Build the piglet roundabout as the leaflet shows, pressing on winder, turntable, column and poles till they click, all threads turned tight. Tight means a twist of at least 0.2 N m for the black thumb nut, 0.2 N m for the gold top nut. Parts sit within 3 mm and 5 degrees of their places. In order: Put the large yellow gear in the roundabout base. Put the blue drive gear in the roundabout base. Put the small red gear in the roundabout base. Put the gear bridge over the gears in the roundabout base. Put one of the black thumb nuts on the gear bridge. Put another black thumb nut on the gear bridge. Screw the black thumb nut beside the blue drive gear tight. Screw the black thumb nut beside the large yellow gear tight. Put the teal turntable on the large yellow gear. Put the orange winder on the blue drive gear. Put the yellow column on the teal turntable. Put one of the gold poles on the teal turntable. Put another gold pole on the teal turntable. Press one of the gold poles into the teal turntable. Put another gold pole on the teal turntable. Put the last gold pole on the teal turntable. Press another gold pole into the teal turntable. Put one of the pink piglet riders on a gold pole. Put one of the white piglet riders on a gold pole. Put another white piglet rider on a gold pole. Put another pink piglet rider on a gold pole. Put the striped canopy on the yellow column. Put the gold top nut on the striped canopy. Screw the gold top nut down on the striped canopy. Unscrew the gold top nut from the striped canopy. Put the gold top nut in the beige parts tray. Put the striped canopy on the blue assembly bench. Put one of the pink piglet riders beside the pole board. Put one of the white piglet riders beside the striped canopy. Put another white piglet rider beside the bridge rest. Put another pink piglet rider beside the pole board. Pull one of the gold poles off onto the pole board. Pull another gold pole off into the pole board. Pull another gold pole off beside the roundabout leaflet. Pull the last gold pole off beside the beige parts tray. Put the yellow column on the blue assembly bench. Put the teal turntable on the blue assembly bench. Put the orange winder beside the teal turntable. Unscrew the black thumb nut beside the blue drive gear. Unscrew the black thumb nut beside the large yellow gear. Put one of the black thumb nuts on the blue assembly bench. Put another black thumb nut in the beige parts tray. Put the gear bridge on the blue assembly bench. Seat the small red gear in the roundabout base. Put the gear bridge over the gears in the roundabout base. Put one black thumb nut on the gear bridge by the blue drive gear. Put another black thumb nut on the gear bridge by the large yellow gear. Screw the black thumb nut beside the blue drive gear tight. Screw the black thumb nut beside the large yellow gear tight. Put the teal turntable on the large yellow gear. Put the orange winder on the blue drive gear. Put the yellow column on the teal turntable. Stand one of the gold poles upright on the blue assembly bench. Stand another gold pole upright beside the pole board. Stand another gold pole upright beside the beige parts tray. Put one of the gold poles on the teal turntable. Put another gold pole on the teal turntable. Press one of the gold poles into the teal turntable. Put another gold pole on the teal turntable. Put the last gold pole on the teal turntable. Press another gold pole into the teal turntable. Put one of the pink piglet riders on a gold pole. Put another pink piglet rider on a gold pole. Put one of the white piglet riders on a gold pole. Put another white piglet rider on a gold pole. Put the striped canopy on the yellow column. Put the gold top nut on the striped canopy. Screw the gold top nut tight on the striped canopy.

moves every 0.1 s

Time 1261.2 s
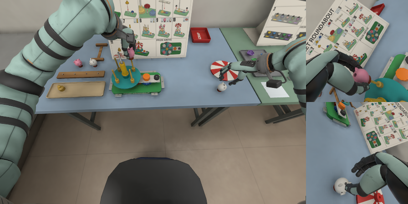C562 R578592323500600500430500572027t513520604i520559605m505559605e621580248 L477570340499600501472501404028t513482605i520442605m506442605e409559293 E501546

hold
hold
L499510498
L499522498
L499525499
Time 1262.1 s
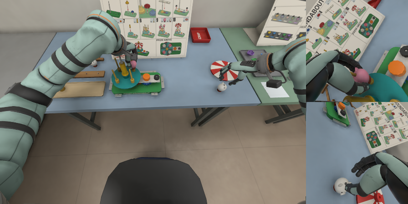C562 R578592323500600500430500572027t513520604i520559605m505559605e621580248 L477584340499600501472501404028t513482605i520442605m506442605e408569289 E501546

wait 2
Lt500493499i500504499
Lt500498500i500501500m500501500
L499498499t500501500i500499500m500499500
Lt500501500i500498500m500498500
Lt500502500i500498500m500498500
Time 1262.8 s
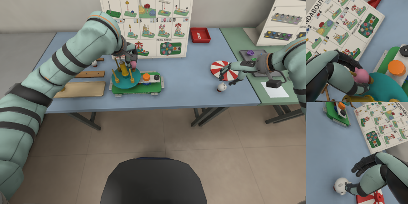C562 R578592323500600500430500572027t513520604i520559605m505559605e621580248 L477584340499600501472501404031t513484605i520441606m506440606e408569289 E501546

Lt500502500i500497500m500497500
Lt500505500i500494500m500494500
Lt500509500i500490500m500490500
Lt500507500
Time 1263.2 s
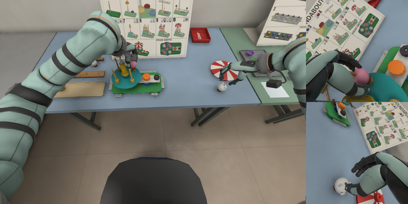C562 R578592323500600500430500572027t513520604i520559605m505559605e621580248 L477584340499600501472501404041t513488605i520434606m506434606e408569289 E501546

Lt500504500
hold
hold
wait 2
L500495498
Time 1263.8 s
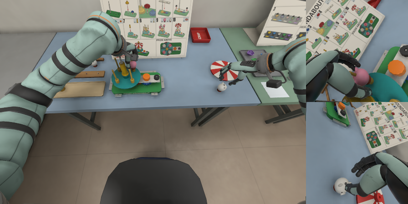C562 R578592323500600500430500572027t513520604i520559605m505559605e621580248 L477584340499600501472501404050t513492605i520429606m506429606e408569289 E501546

L500483498
L498472501
L492472511500498500500
L485480523500497500500
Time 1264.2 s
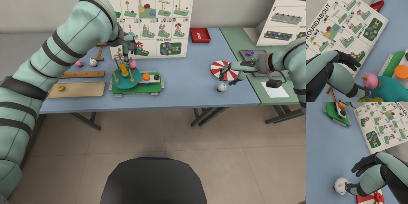C562 R578592323500600500430500572027t513520604i520559605m505559605e621580248 L476575342499600501473501404050t513492605i520429606m506429606e408562292 E501546

L478492534500496500500
L473503542500494499500
L470507544501494500500
L468508543501494500500
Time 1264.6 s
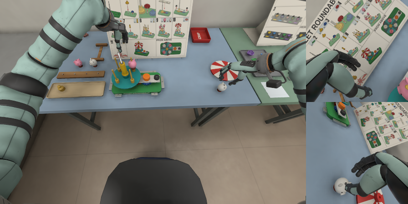C562 R578592323500600500430500572027t513520604i520559605m505559605e621580247 L466575360499600500481500402050t513492605i520429606m506429606e410561292 E501546

L462509537501493500500
L456510528501493500500
L451510516502493500500
L447510505502493500500
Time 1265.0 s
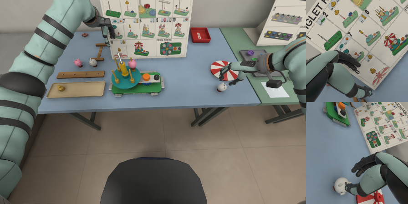C562 R578592323500600500430500572027t513520604i520559605m505559605e621580247 L447579373500600500491500400050t513492605i520429606m506429606e407562291 E501546

L446509495501493500500
L446509488500493500500
L447509485500494500500
L448508484500494500500
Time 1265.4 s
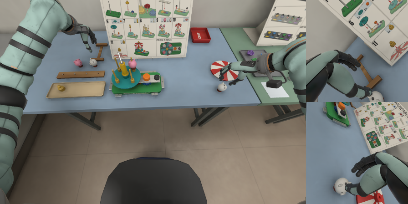C562 R578592323500600500430500572027t513520604i520559605m505559605e621580247 L424584370500600501501501400050t513492605i520429606m506429606e394564282 E501546

L448508485500494500500e478506478
L450509486500494500500
L461512488
L474513492500497501500
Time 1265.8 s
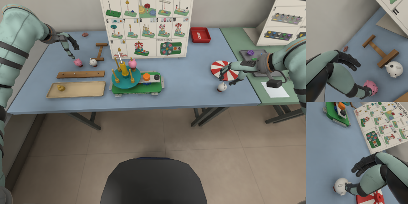C562 R578592323500600500430500572027t513520604i520559605m505559605e621580248 L403589364501600501508501400050t513492605i520429606m506429606e385566272 E501546

L488508496
L497501498
hold
hold
hold
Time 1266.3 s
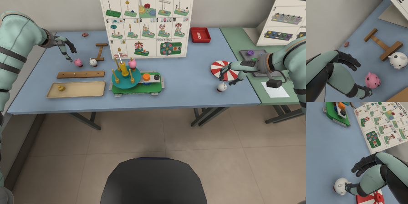C562 R578592323500600500430500572027t513520604i520559605m505559605e621580248 L400592363500600500510501401050t513492605i520429606m506429606e384567270 E501546

hold
L501499499
L502499499
hold
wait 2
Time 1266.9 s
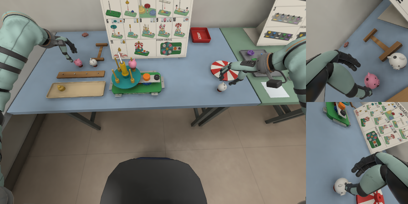C562 R578592323500600500430500572027t513520604i520559605m505559605e621580248 L400592363500600500510500401050t513492605i520429606m506429606e384567270 E501546

L499506499499500499500
L499515500
L499518500
L500518499
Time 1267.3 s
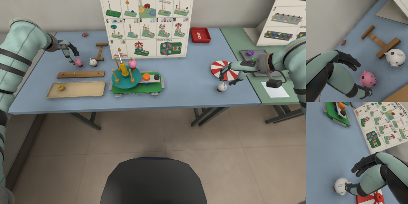C562 R578592323500600500430500572027t513520604i520559605m505559605e621580248 L400597364501600499510499401050t513492605i520429606m506429606e384569270 E501546

L500515498
L500510498
L500504499
hold
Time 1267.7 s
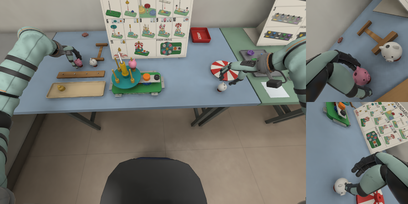C562 R578592323500600500430500572027t513520604i520559605m505559605e621580248 L400603363501600500510499401050t513492605i520429606m506429606e385571269 E501546

hold
hold
Lt500495500i500505500m500505500
hold
Lt500495500m500506500
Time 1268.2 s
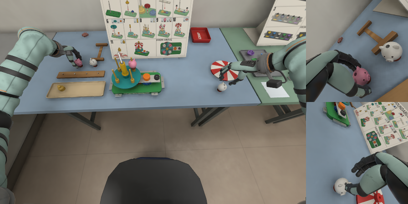C562 R578592323500600500430500572027t513520604i520559605m505559605e621580248 L400603364501600500510499401043t513489605i520433606m506433606e385571269 E501546

Lt500496500i500505500m500506500
Lt500496500i500505500m500506500
Lt500496500i500506500m500506500
Lt500495500i500506500m500506500
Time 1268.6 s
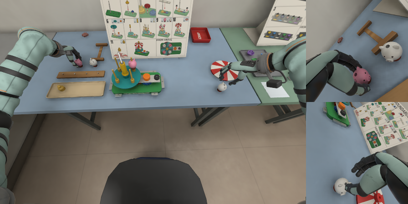C562 R578592323500600500430500572027t513520604i520559605m505559605e621580248 L400603364501600500510499401032t513485605i520439606m506440606e385571269 E501546

Lt500495500i500506500m500506500
Lt500500499i500506500m500501500
Lt500497499i500502499m500502499
Lt500492498i499502499m499504498
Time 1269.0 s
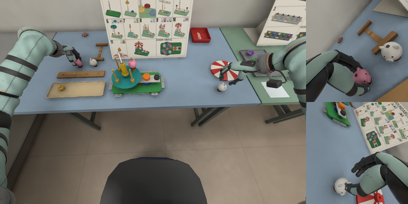C562 R578592323500600500430500572027t513520604i520559605m505559605e621580248 L400603364501600500510499401029t513485604i520443606m506442606e385571269 E501546

Lt501489498i499502499
L502492498t501491499
L505480496
L515472489i500504499
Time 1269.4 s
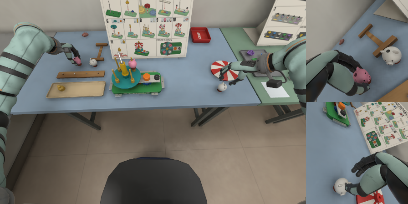C562 R578592323500600500430500572027t513520604i520559605m505559605e621580247 L402598362500600500510500401028t513483604i520442605m505442605e384570269 E501546

L530472480500501500500t500492499
L540475474500502500500m500505499
L542476473t500492499
L542475473499502499500m500506498
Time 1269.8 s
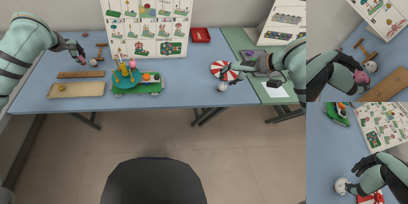C562 R578592323500600500430500572027t513520604i520559605m505559605e621580248 L419587352500600500508500400026t513482604i520444605m505442606e382566268 E501546

L542475472499502499500
L542476472499502499500
L542475472499502499500
L542475472499502500500
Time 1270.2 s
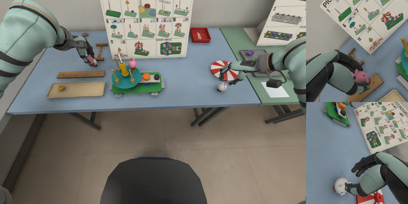C562 R578592323500600500430500572027t513520604i520559605m505559605e621580248 L437577339500600500505500400026t513482605i520445605m505442606e382560271 E501546

L542475473499502500500
L543475473499503499500
L543475472e518479522
L537481475499502499500
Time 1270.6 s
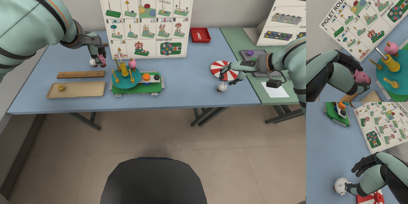C562 R578592324500600500430500572027t513520604i520559605m505559605e621580248 L455567328500600500502500400026t513482605i520445605m505442606e388550280 E501546

L528491481t499492498i500501500
L517498488
L507499495
hold
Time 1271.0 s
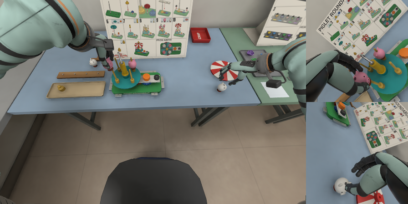C562 R578592324500600500430500572027t513520604i520559605m505559605e621580248 L461567324501600499502499400026t513482604i520445605m505442606e392546284 E501546

hold
hold
hold
L501499499500501502500
L503499500500502504500
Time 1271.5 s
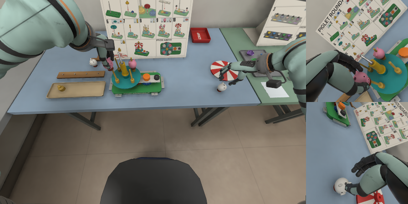C562 R578592324500600500430500572027t513520604i520559605m505559605e621580248 L462567324499600499500499400026t513482604i520445605m505442606e393546284 E501546

L504500501500503505500
L504500500500502505500
L502500499500501503500
L500502499
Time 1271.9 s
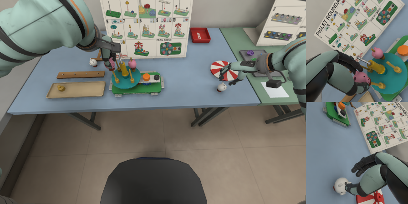C562 R578592324500600500430500572027t513520604i520559605m505559605e621580248 L463567325493600499498498400026t513482604i520445605m505442606e395545286 E501546

L499503499
L499503499
L500503499
L500503499
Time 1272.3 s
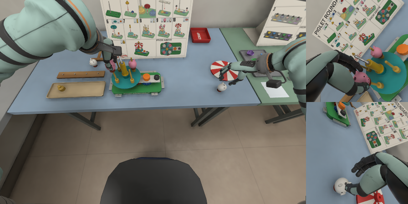C562 R578592324500600500430500572027t513520604i520559605m505559605e621580248 L463570325493600499498498400026t513482604i520445605m505442606e395546286 E501546

hold
Lt498493499m501506498
hold
hold
